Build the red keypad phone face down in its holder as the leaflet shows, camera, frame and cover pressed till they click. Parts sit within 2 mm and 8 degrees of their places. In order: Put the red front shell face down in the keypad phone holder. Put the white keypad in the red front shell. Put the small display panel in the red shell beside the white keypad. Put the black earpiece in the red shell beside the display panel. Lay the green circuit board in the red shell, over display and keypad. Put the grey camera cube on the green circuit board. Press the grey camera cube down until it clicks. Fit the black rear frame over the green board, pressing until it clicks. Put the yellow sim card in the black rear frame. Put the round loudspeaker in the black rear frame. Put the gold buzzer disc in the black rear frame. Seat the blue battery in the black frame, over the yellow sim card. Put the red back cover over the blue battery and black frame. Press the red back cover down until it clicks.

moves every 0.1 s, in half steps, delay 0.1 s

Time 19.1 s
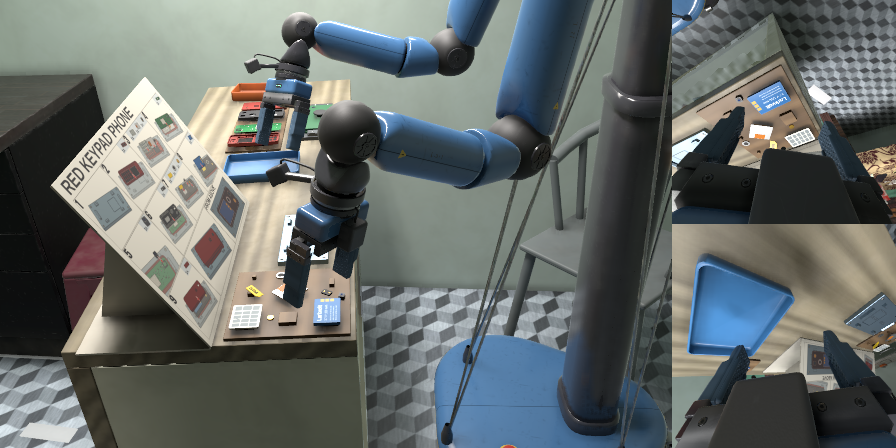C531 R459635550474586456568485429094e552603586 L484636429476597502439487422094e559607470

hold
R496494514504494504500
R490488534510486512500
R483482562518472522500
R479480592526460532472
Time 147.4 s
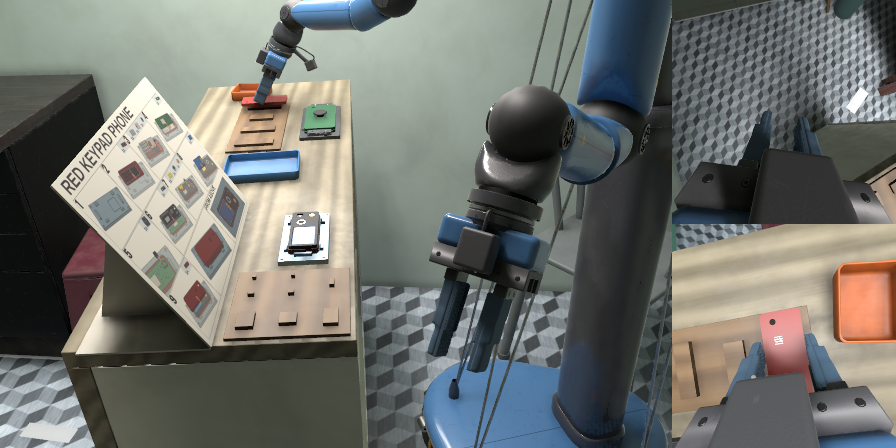C531 R438644654452588501501500600052e525574603 L521613364466582454419500559030e584595451

R520472406500520500500
R523486388500524500500
R523494382500526500500
R523498382498530499500
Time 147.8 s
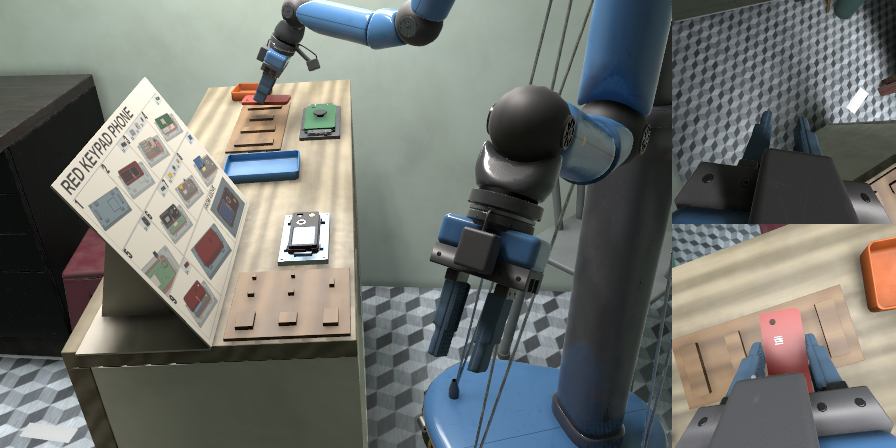C531 R442638637452588507514500599052e535586587 L521613364466582454419500559030e584595451

R525500382498532501500
R525502382499532502500
R525502382500534500500
R525500382498536499500
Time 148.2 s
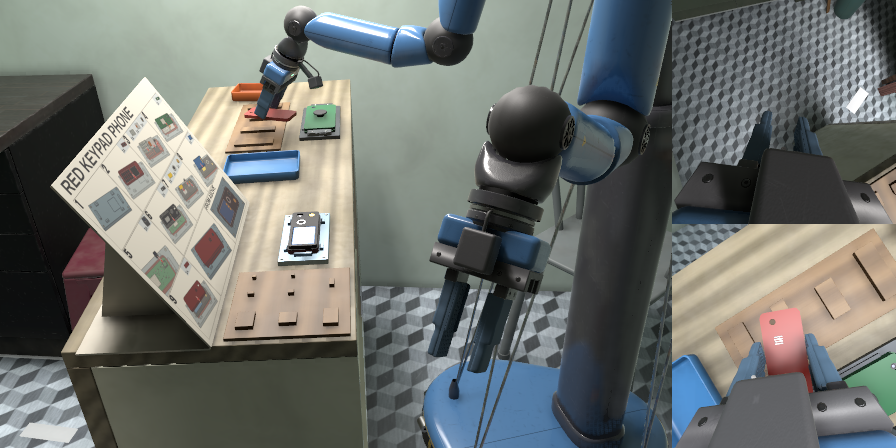C531 R448638608456587520540500592052e548593572 L521613364466582454419500559030e584595451

R526500385498536499500
R526502385500538500500
R527502383500538500500
R527500383498538499500
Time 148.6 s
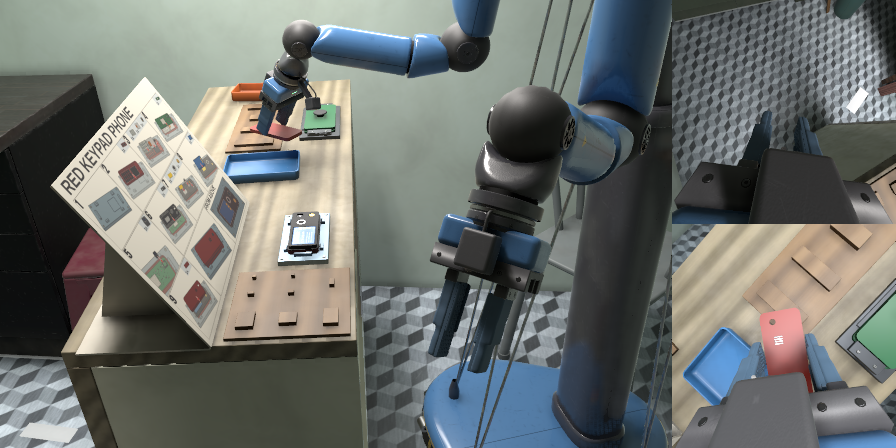C531 R454638582463587531564499577052e555594565 L521613364466582454419500559030e584595451

R527500383498538499500
R527502383498538499500
R527502381498538499500
R527500381498538499500
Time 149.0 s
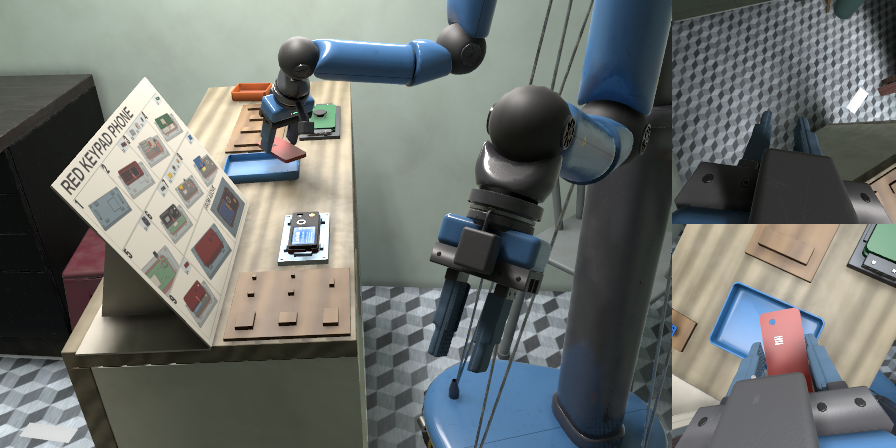C531 R459638560471587540581500559052e552594559 L521613364466582454419500559030e584595451

R527500381498538499500
R527500381498536499500
R528500379498534499500
R528500379498532499500
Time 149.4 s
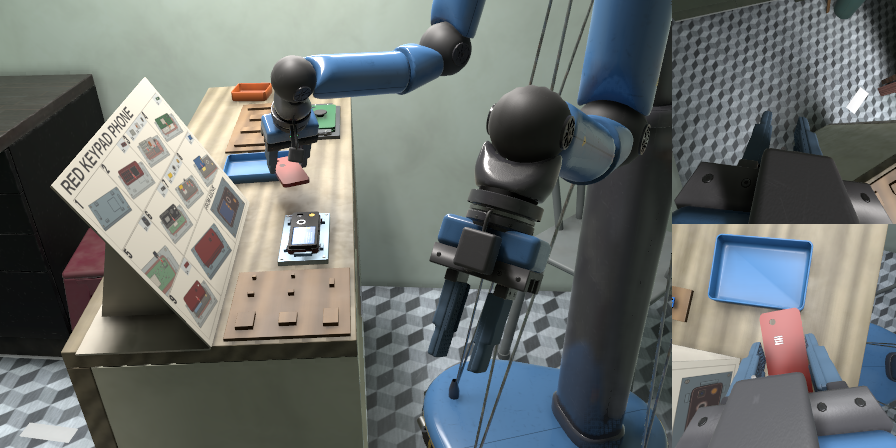C531 R465638534483587546594501534052e543591549 L521613364466582454419500559030e584595451

R529502381499530498500
R527504389499526498500
R522506398498524499500
R519508416496518499500
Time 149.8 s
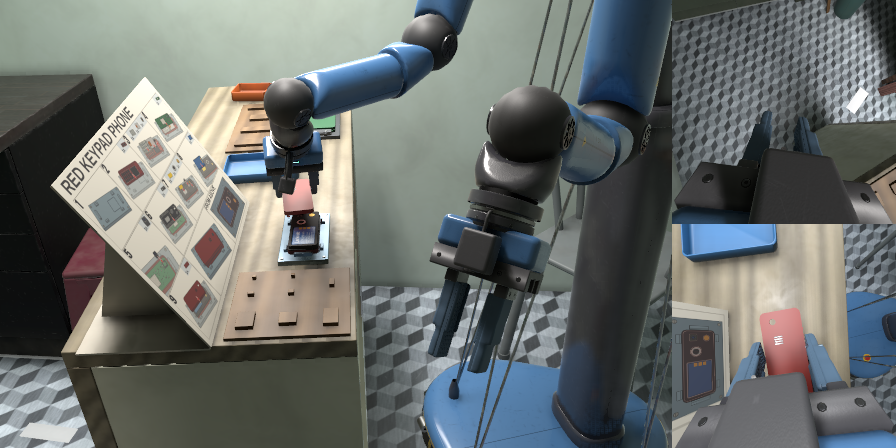C531 R472639505495587549599500510052e534583533 L521613364466582454419500559030e584595451

R515512433496514499500
R510516457498510499500
R505514474
R503510488498502499500
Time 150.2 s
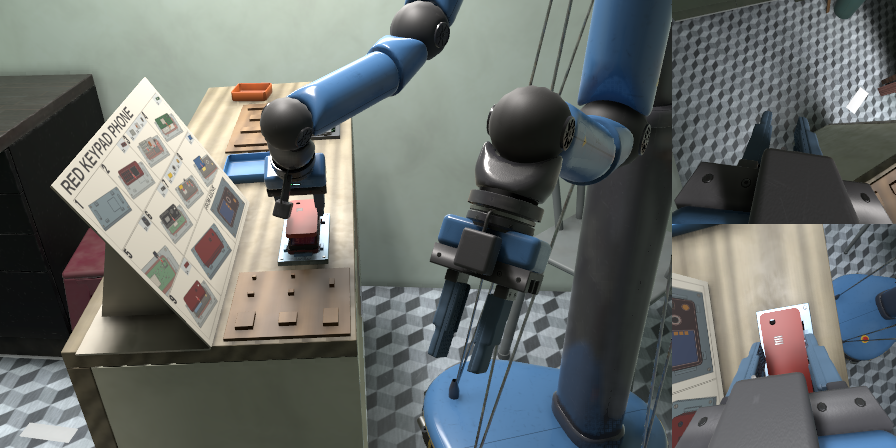C531 R475642492500587549600500500052e529575522 L521614363466582454419500559030e584595451

R502506494
hold
hold
hold
R498502501497500495500
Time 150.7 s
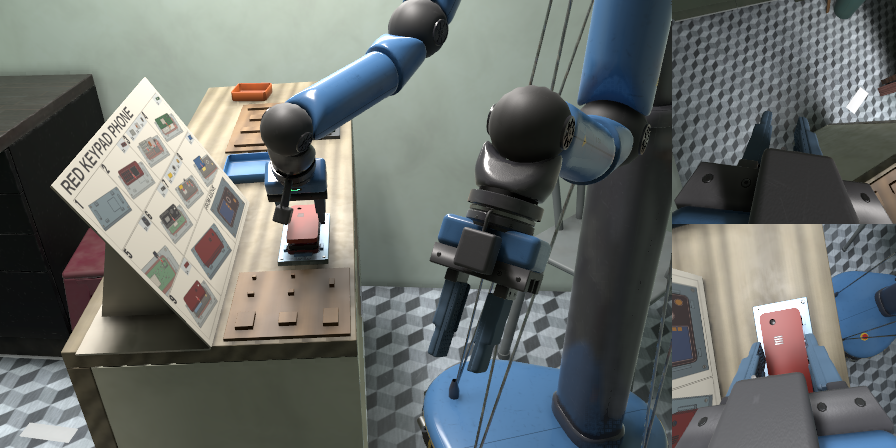C531 R475643491500588548600500500052e528573520 L521613364466582454419500559030e584595451

R497504503496500491500
R497506503496500493500
R498506501
R499504502
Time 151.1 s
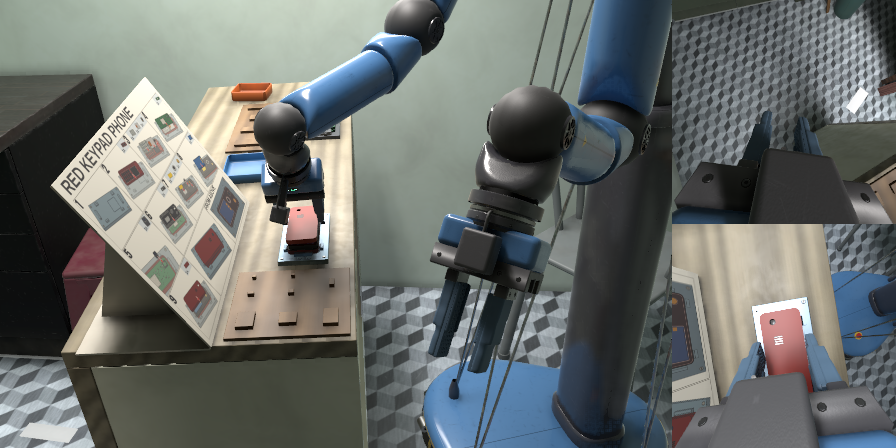C531 R475644491504589546600495500052e526572521 L521613364466582454419500559030e584595451

R502502501
R505502497
R506502493
R505502495501500502500
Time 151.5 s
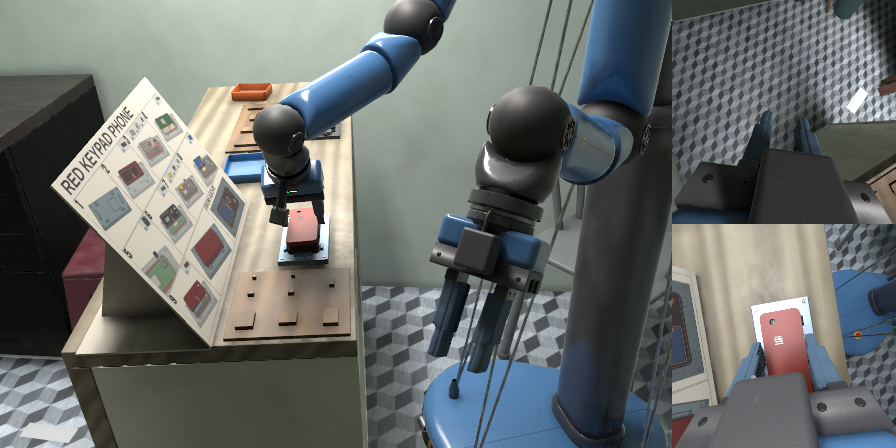C531 R475645492504589546600495500052e526572520 L521613364466582454419500559030e584595451

R503502497502500507500
R501502498502500507500
R500502500500500506500
R498502499
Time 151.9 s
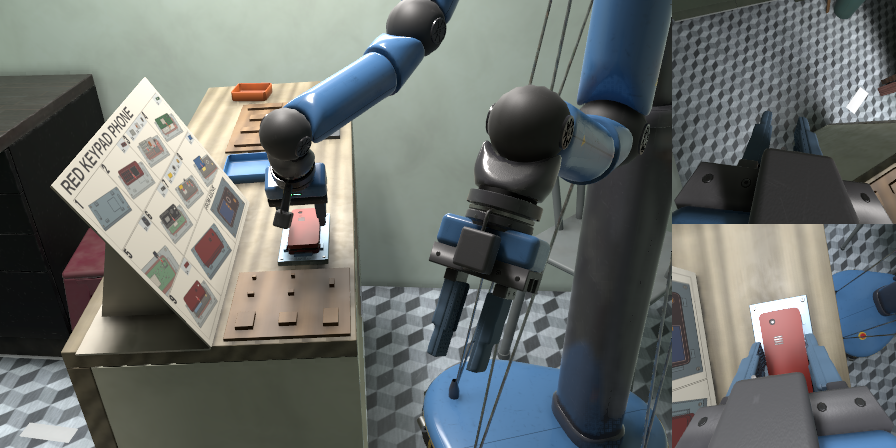C531 R476645491501588547600499500052e527573520 L521613364466582454419500559030e584595451

hold
hold
R500500500500500500507
hold
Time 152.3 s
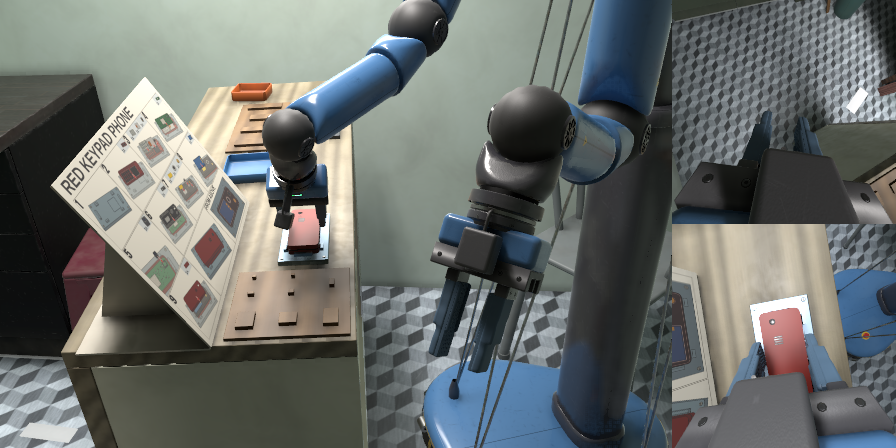C531 R475646491500588547600500500052e528573520 L521613364466582454419500559030e585595451

hold
hold
R500498500
R500494500
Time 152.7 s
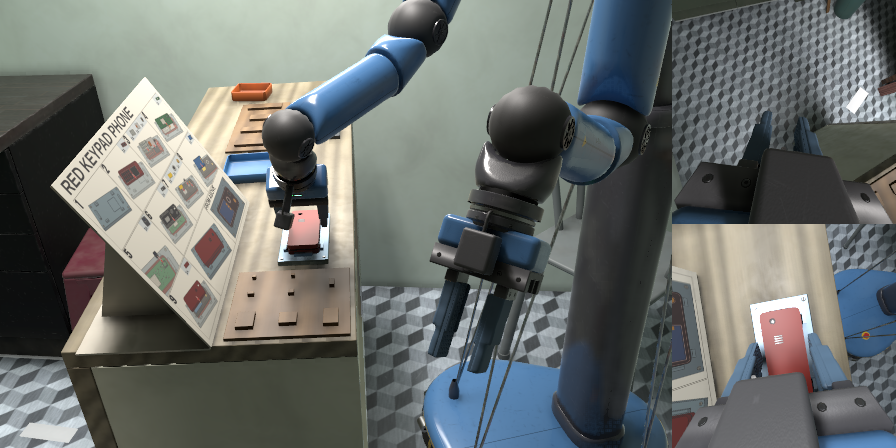C531 R475646491500588547600500500059e528573520 L521614364466582454419500559030e584595451

R500490500
R500488500
R499486502
hold
